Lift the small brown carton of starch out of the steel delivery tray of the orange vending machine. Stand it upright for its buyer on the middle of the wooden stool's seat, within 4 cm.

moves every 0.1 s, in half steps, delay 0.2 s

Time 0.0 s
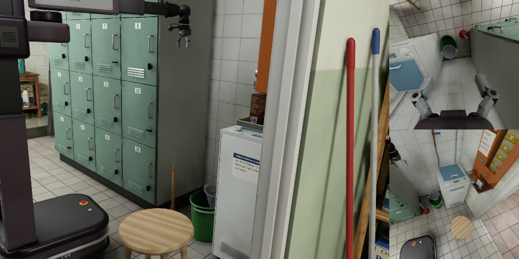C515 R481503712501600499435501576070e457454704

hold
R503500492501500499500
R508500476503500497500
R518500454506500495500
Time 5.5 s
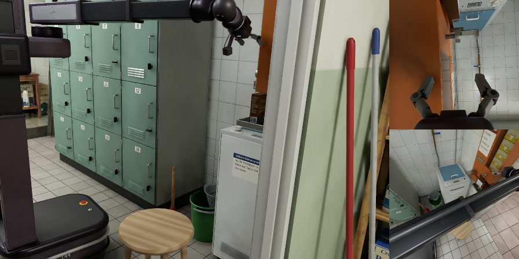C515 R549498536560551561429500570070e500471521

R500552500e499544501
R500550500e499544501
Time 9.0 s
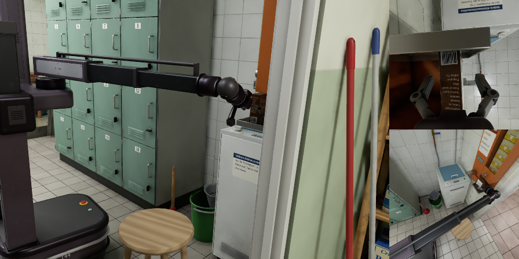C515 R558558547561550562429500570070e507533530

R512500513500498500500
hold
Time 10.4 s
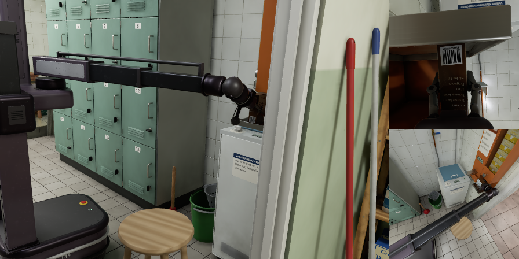C515 R562557551561549563428500570037e512533534

R461462478515500484500
R461472476510500488500
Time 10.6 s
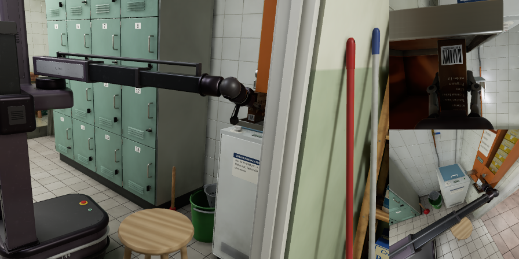C515 R560554550563543565428500570037e509533533

R468484477506500495500
R484492488
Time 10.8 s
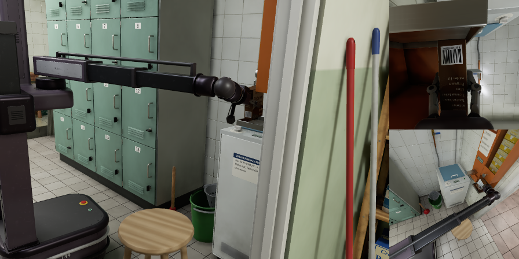C515 R555551547565536567428500570037e504533530

hold
hold
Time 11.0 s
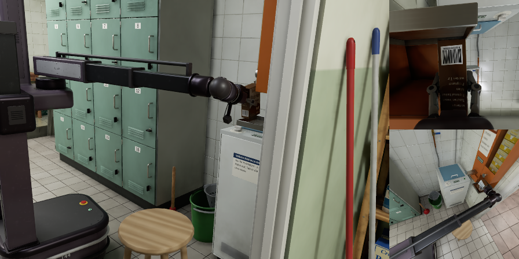C515 R552550545566534568428500570037e501533527

hold
R488500490
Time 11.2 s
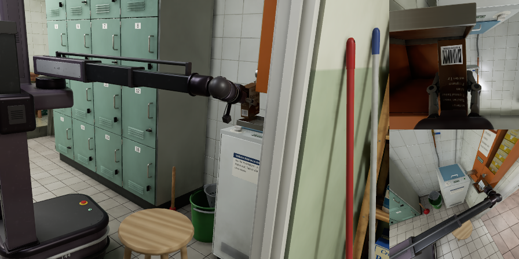C515 R552549545565534568428500570037e500533527

R474500478501502499500
R454498464501504499500
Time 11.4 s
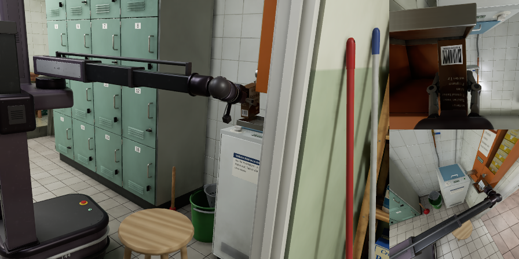C515 R552549545565534568428500570037e500533527

R435500459500506500500
R417502459497512503500
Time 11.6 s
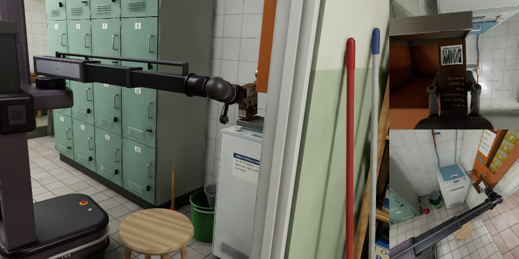C515 R549550542566533567429500570037e497533525

R403504464496516504500
R398506477496520504500
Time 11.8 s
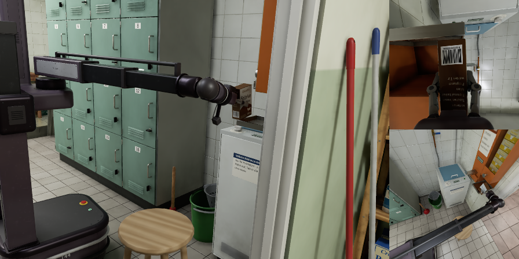C515 R541550537568534565431500572037e491533522

R396510487497524506500
R395512501497528506500
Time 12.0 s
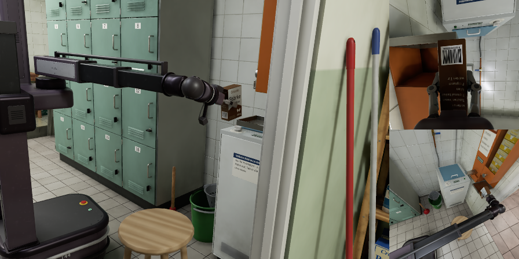C515 R530550533572536560436500577037e479533520

R395512509495532507500
R396512516497534508500
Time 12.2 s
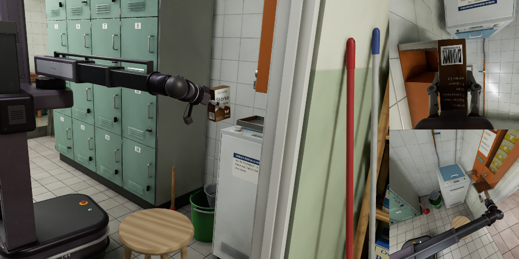C515 R519552532576538552444500583037e466533523

R398512522497534508500
R400512529497534508500
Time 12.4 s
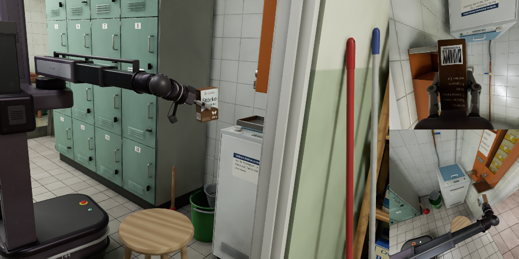C515 R507553533581541542455500589037e453533529

R401512534497536508500
R402512538498536507500
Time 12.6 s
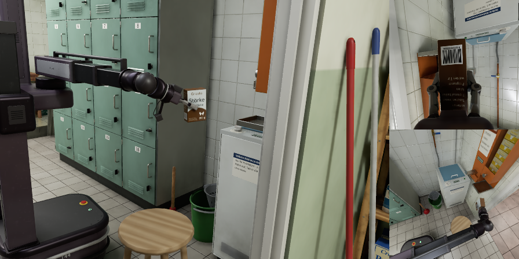C515 R496554536585544531466500594037e440533536

R406510540498536507500
R415508537500534506500
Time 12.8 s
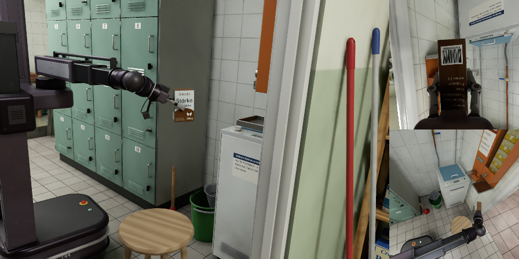C515 R485556540587546518480500598037e428533546

R425506536501530504500
R444504527500522503500
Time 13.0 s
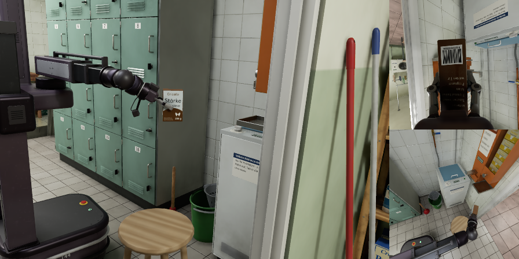C515 R475557544587549506493500600037e417533556

R462502518499514501500
R481500509500506500500
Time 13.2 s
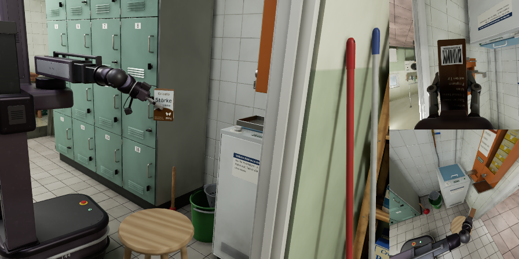C515 R467557548587550497503500600037e408533565

R496500504
hold
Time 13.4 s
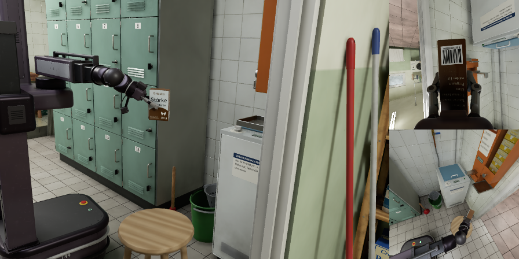C515 R464557549586550493508500600037e404533569

R501500501500500500500
R500500500
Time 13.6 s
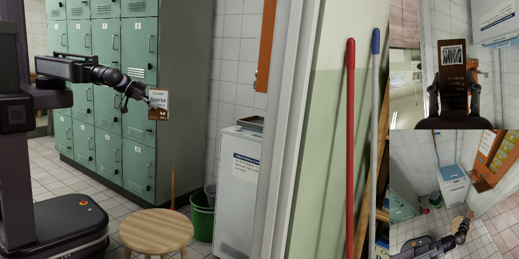C515 R464557549586550493508500600037e403533570

hold
R500502500
R499508501e499510501
